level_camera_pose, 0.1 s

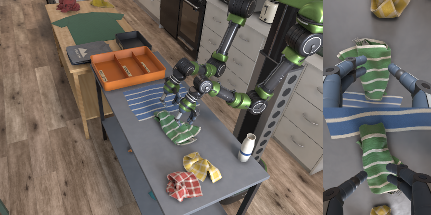R 96 933 1112, 0 100 0, 91 0 42, 35, tips 0 -27 146, 12 25 147, -12 25 146. L 171 937 972, 0 100 0, -89 0 -46, 39, tips 0 29 145, 12 -27 147, -12 -27 147. Base. Camera 1083, 4 65 76, 100 -5 0
R524733528500600500591500542035t500500500i500500500m500500500 L543734493500600500411500454039t500500500i500500500m500500500 B500500500

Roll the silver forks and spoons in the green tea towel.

R524734535500600500591500540042t500497500i500504500m500504500 L548736498501600500411500455043t500502500i500498500m500498500
